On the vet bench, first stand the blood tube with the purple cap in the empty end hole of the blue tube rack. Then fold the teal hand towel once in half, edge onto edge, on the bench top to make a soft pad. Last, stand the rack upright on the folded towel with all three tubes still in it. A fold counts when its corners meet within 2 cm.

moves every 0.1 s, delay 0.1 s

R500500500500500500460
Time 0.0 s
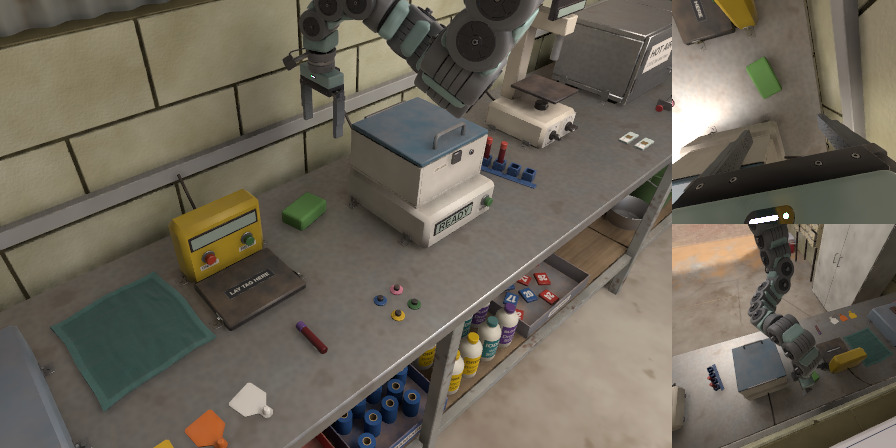C540 R496660537500600500437500577110e544593512

R500502497500501499460
R498505492500503499460
R495511483501507498500
R493517473502511496460
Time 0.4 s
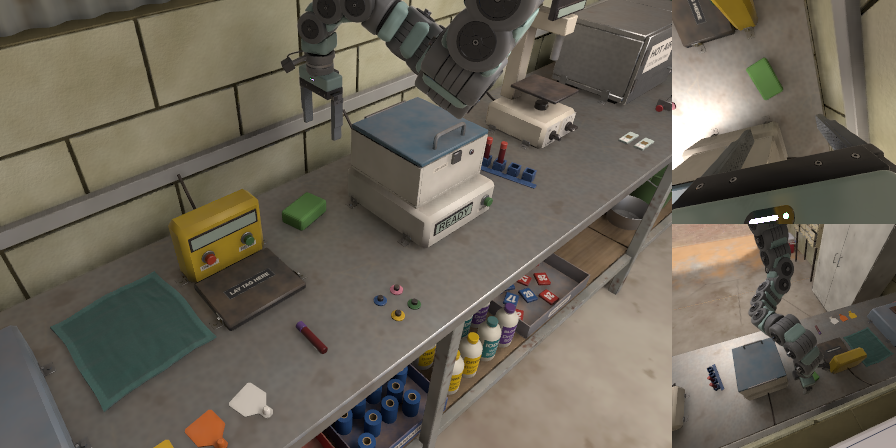C540 R495662533502600501441501581097e543595511

R490521464502514494460
R488524460502516494464
R488525458501517494500
R489525458501518494500
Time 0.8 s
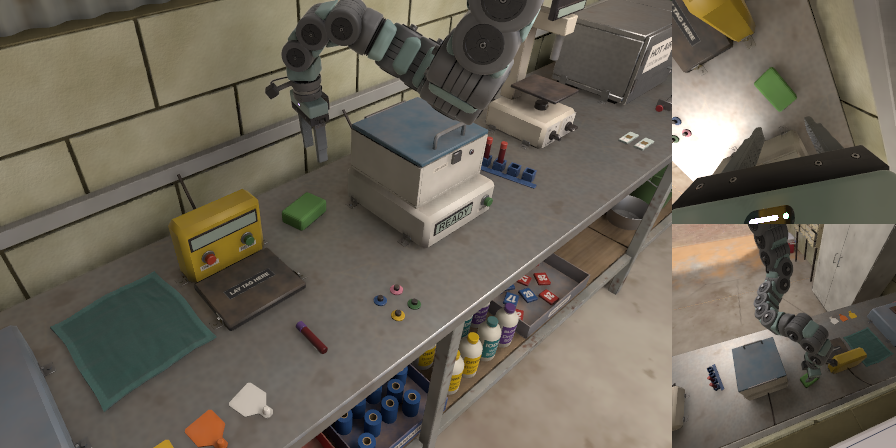C540 R490673517511599502461503592061e535601503

R489523457502518494500
R491522456501517494500
R494521455501517494500
R496519454500518494500
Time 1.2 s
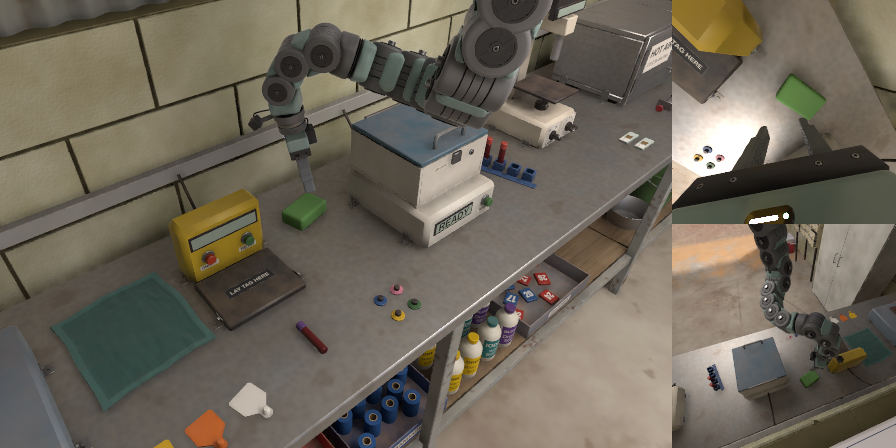C540 R487682498520598500486503599052e525607495

R497517452499518494500
R497515451499517494500
R499513449499517494500
R501512449498518495500
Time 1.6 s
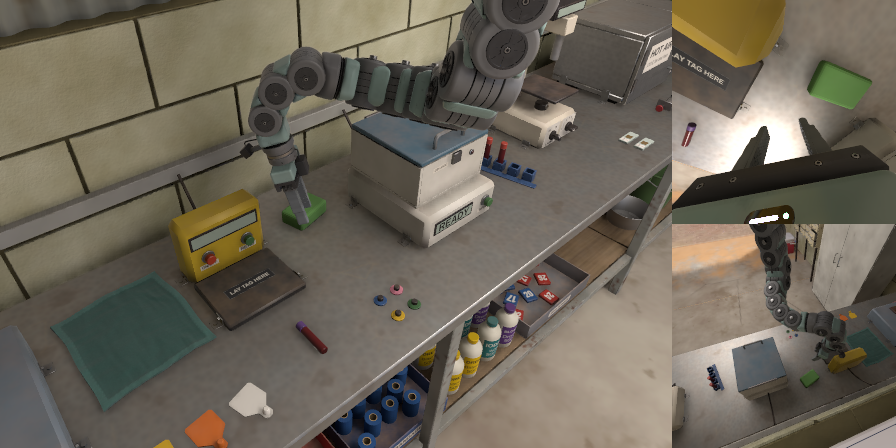C540 R486689477528596493512504599052e518611487

R502511450498518495500
R502511450498518495500e492510485
R502511448497518495500e491507485
R504511449497518494500
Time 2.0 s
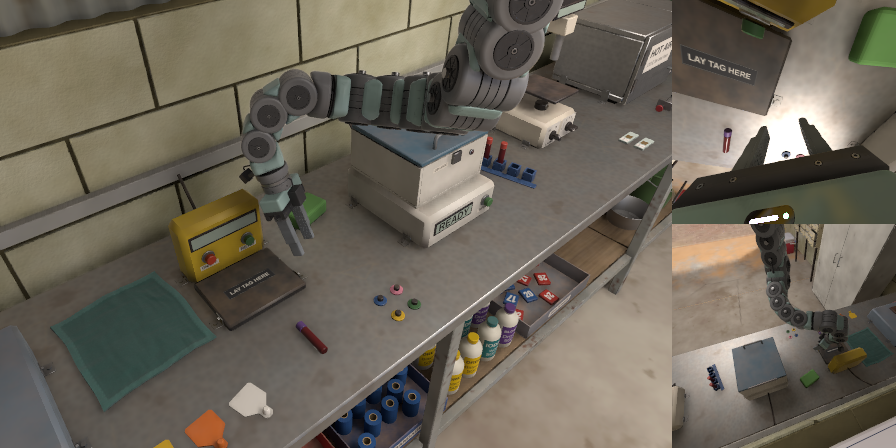C540 R486694456532593482538504592052e515615480

R503510449498517495500e495511484
R501510448498517495500e496510484
R501511449498518495500e497511484
R501511449498518495500e498510484
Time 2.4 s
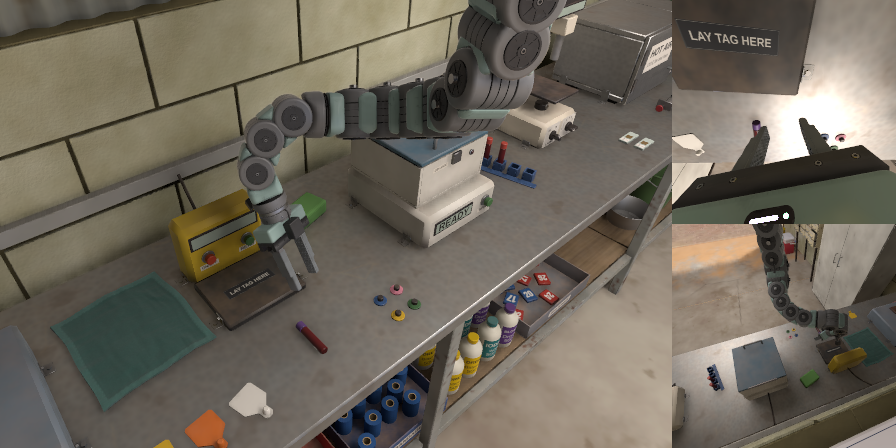C540 R487699434534590471560502580052e512620473

R501511452498517496500e500510485
R501510457498515496500
R503512468498511497500
R502514480499506499500
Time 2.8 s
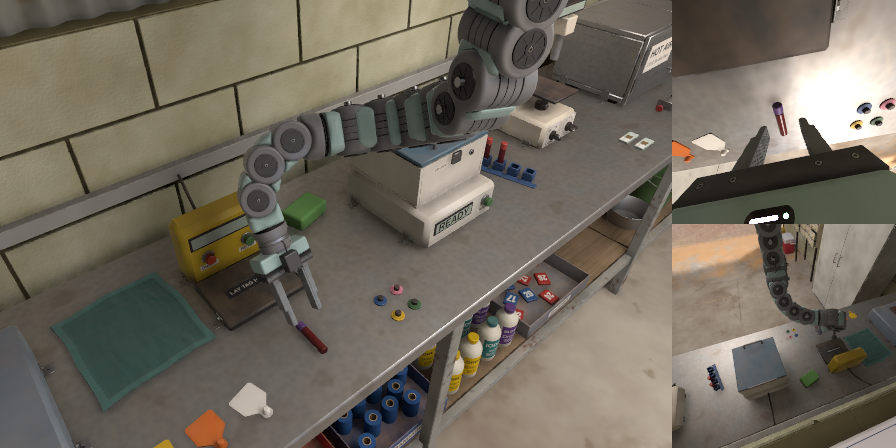C540 R488703415533586462576500565052e512625466

R503512492
R502506497
R501502500
hold
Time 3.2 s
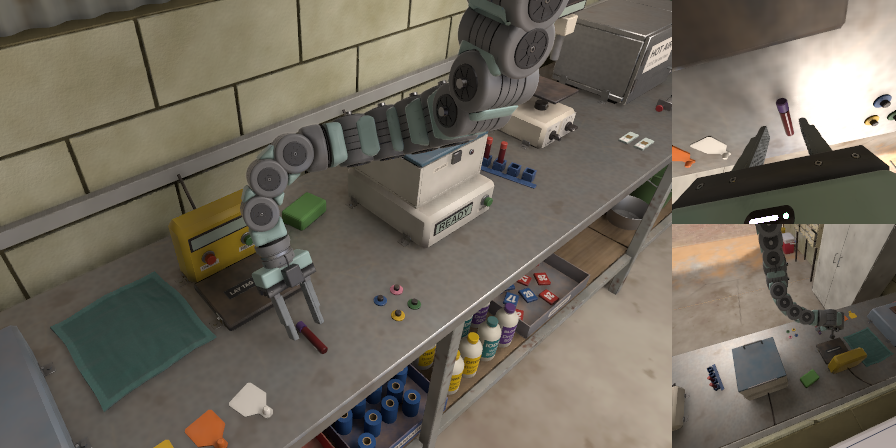C540 R489707413532586461577500564052e513627464

hold
hold
R502506501
R504512501
R505513501
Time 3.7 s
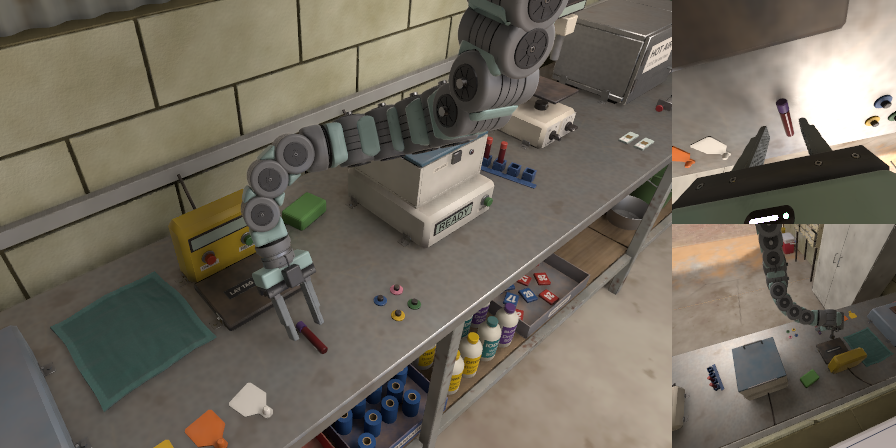C540 R489708413532586461577500564052e513629464

R503511501
hold
R500502500
hold
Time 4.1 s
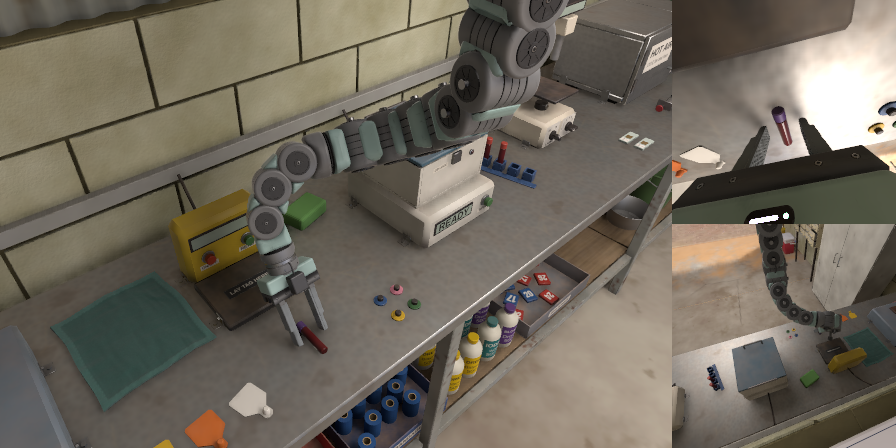C540 R491712414532586461577500564052e514630463

hold
R500500500500501500495
hold
hold
hold
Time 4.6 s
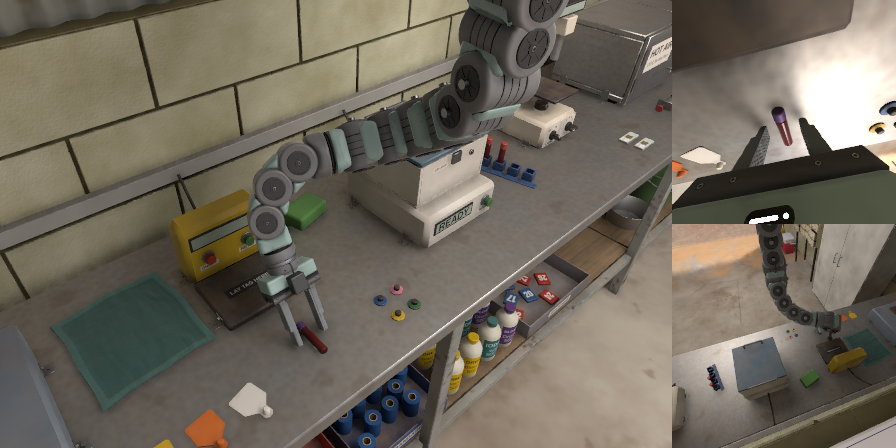C540 R491712414532586461578500563047e514630464

R500500500500500500495
hold
R500500500500500500495
hold
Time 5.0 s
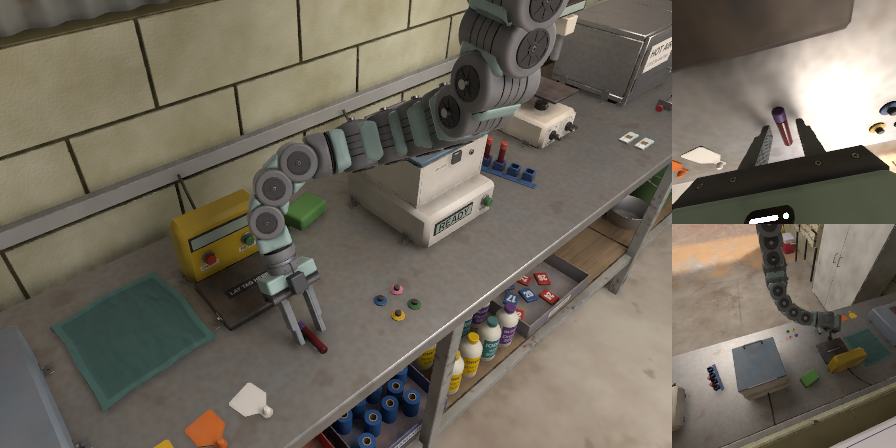C540 R491712414532586461578500563037e514630464

R500500500500500500495
hold
R500500500500500500495
hold
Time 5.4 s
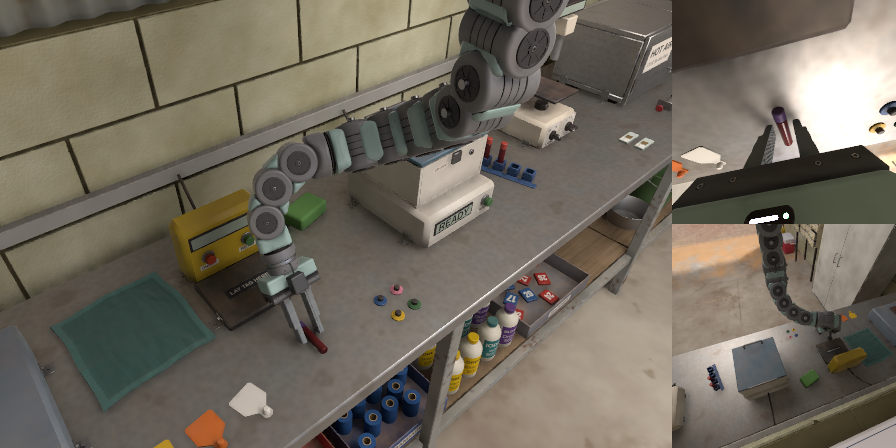C540 R491712414532586461578500563027e514630464

R500500500500500500495
hold
R500500500500500500495
hold
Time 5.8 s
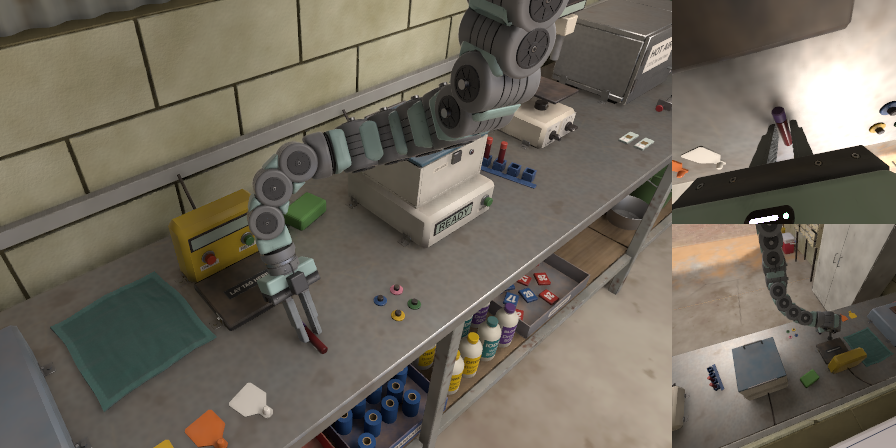C540 R491712414532586461578500563017e514630464

R500500500500500500495
hold
R500500500500500500496
hold
R500500500500500500496
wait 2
R500494500
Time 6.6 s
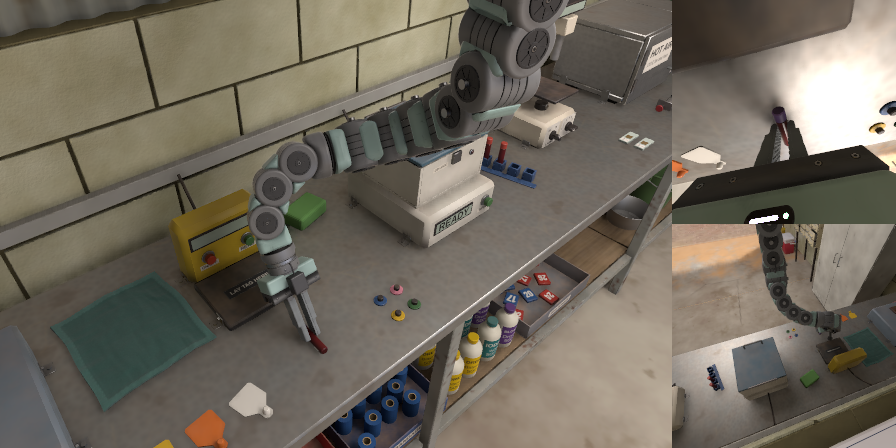C540 R491712414532586461578500563014e514630464

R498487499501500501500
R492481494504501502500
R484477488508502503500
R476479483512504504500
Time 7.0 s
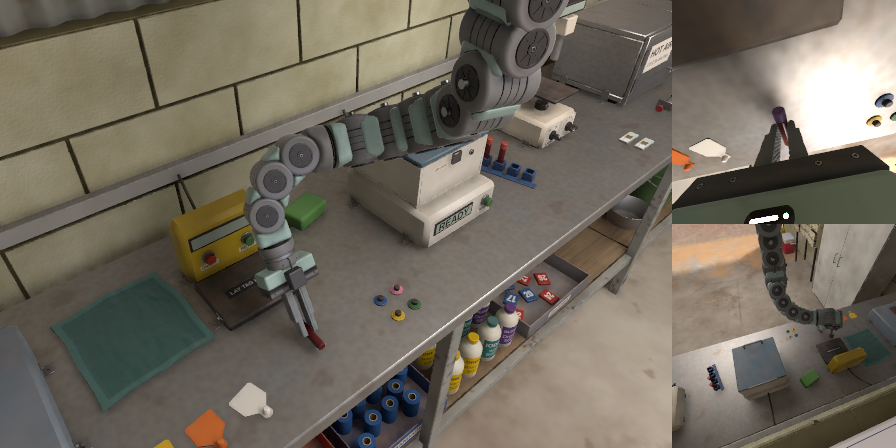C540 R487705411529590466579498562014e512626463

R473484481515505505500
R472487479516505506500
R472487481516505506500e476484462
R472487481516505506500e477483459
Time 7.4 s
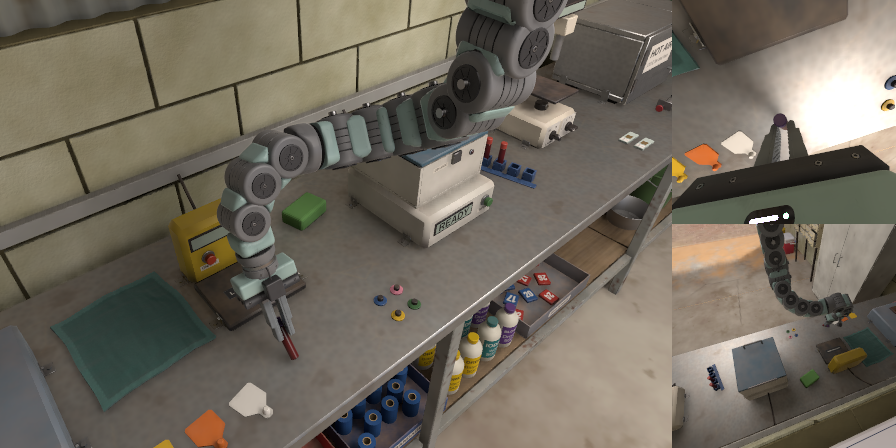C540 R476699403520597486583491554009e503619449

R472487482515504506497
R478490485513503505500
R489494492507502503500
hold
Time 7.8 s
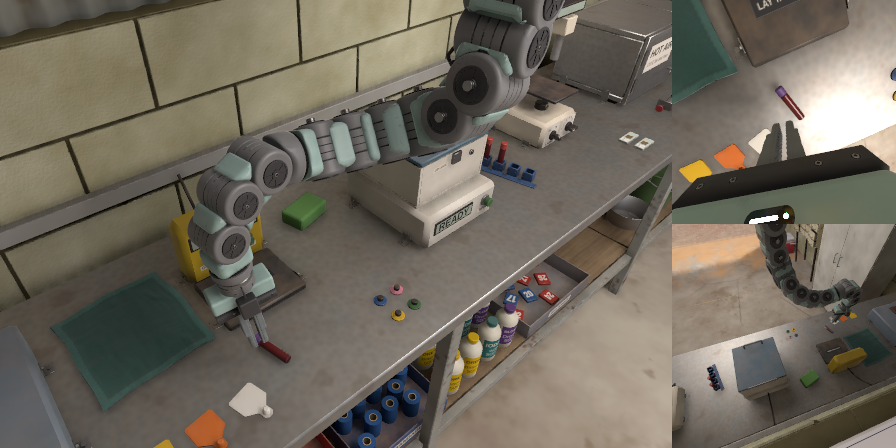C540 R467694397513599502587488548009e496615434

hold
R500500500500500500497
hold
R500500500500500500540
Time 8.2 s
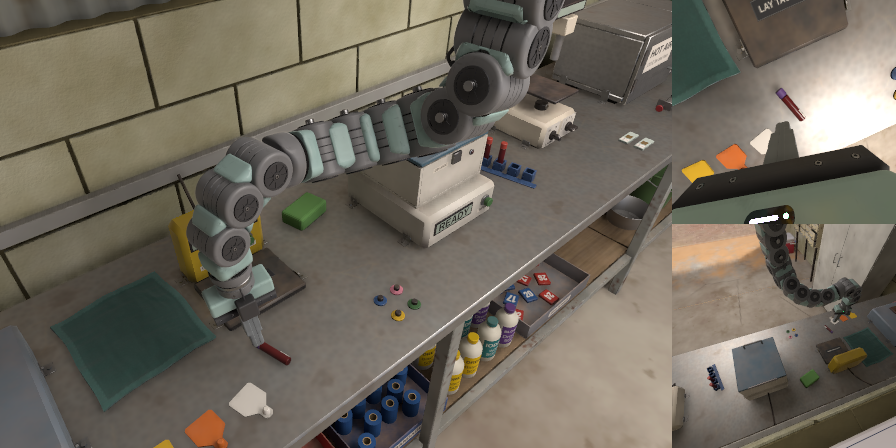C540 R467694397512599502587488548000e496615434

R500502501499499500540
R501503502497497499540
R501506505495494498540
R502509507493491497540
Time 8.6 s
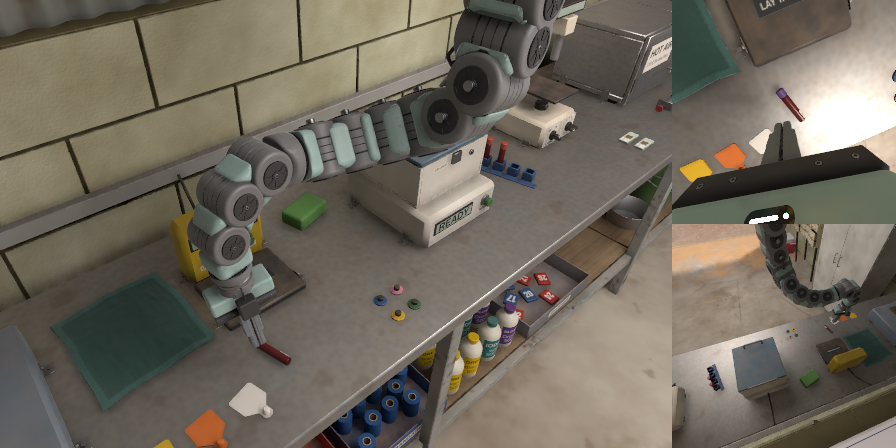C540 R467696398514599499584489553011e496616436

R503512509491489496540
R503513510489488495532
R502513510488487495500
R502513510489487496500
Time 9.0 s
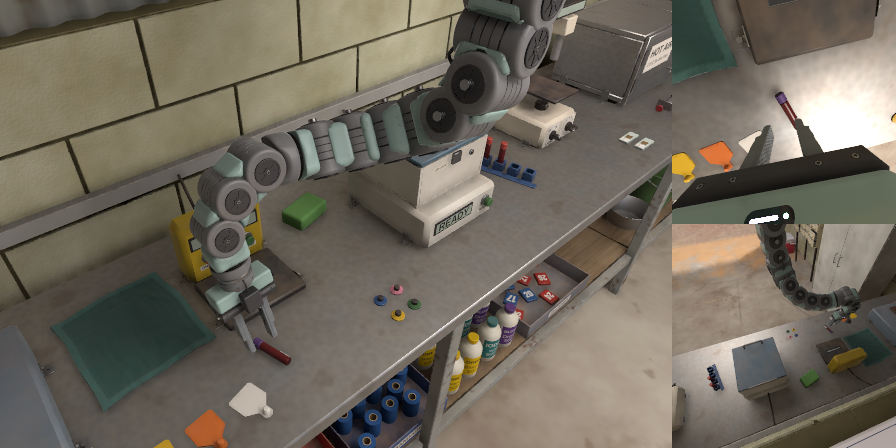C540 R468701402522597487573493568047e497619442

R502512511490488496500
R502510509491489496500
R502508507493492497500
R502505504495494498500
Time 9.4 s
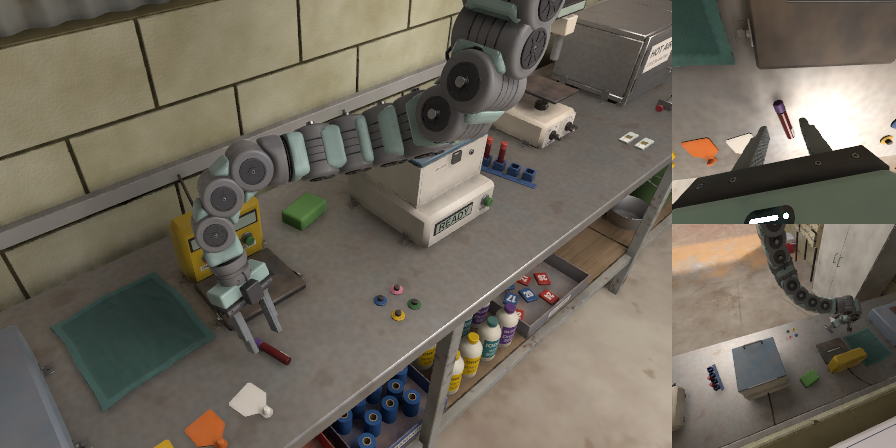C540 R469706406530593478561499579052e495622444

R501503503
R499501501499498500500
hold
hold
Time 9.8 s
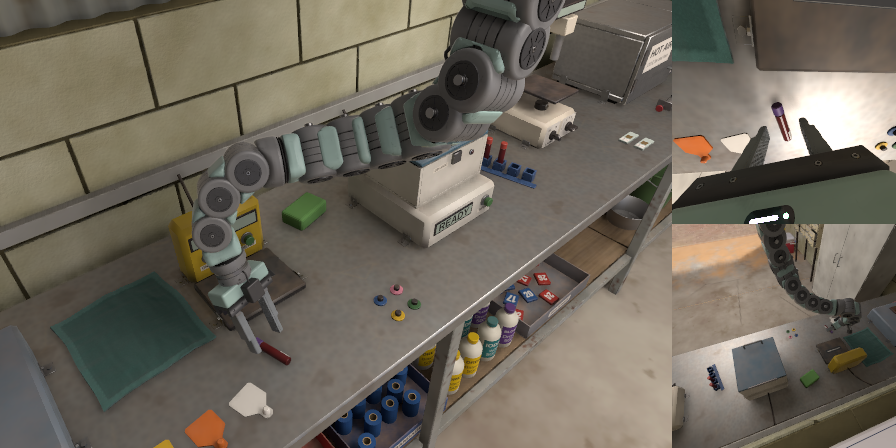C540 R469706407532592477559500581052e494622443

hold
R501503499
R502507498500499500500
R503511497500498500500
R504512496500498500500
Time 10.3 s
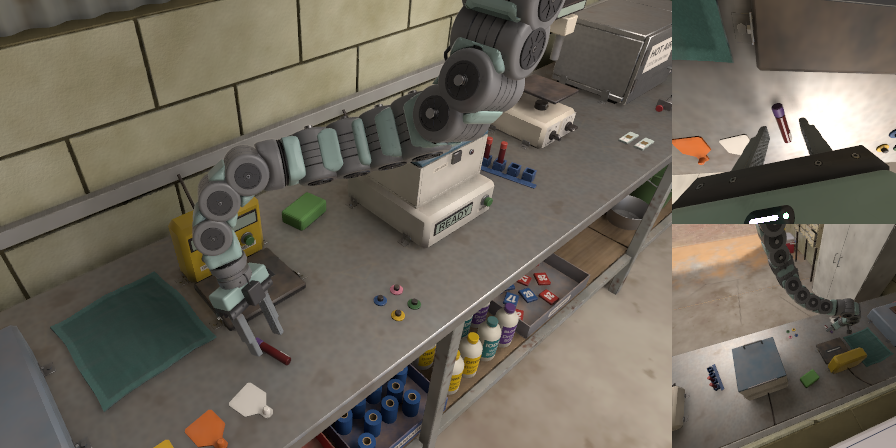C540 R470709406532592477557500582052e494623442

R504510496
R503507498501499500500
hold
hold
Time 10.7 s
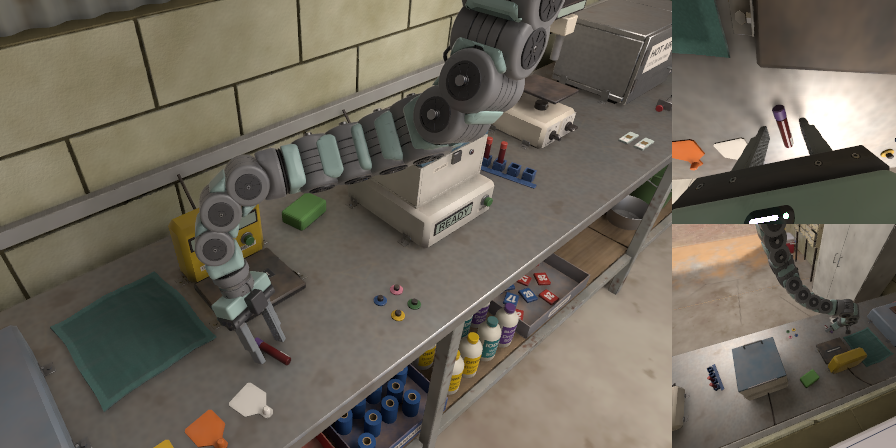C540 R471712405532592478556500583052e495625440

hold
R500501500
hold
R500500500500500500495
hold
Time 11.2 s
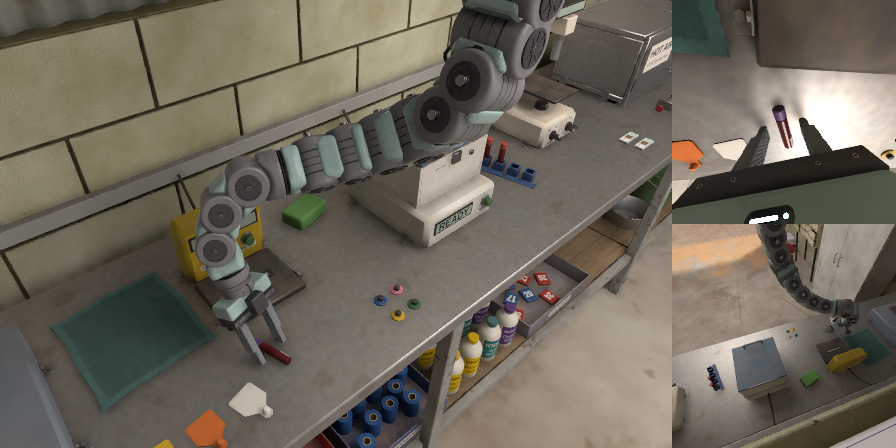C540 R471712405532592479556500583052e495625439

hold
hold
R500500500500500500495
hold
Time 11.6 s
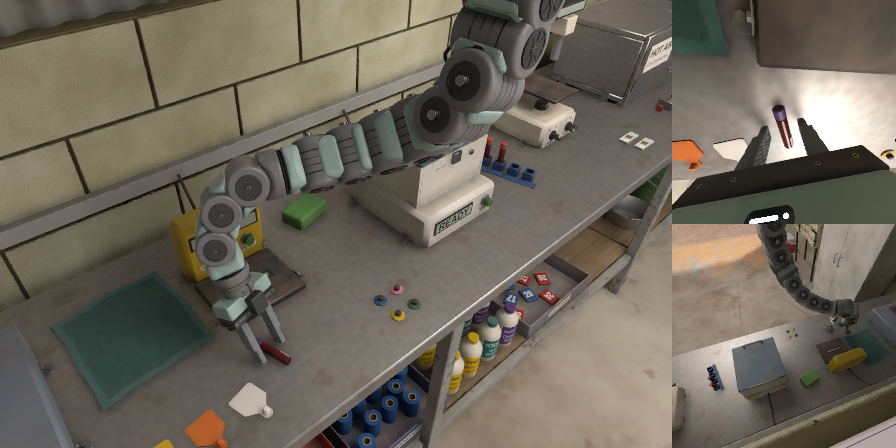C540 R471712405532592479556500583042e495625440

R500500500500500500495
hold
R500500500500500500495
hold
